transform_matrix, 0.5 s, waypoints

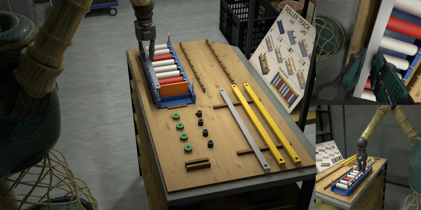R 613 58 129, 0 0 -100, 96 -27 0, 20. Base. Camera 11 -1339 989, 33 73 -60, 89 -45 -5
matrix: 0.270 0.963 0.003 0.613 0.963 -0.270 -0.004 0.058 -0.003 0.004 -1.000 0.129; gripper: 0.020
base: 0.000 0.000 0.000

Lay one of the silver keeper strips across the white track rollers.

matrix: 0.270 0.963 0.004 0.614 0.963 -0.270 -0.004 0.058 -0.003 0.005 -1.000 0.117; gripper: 0.000
base: 0.000 0.000 -0.001
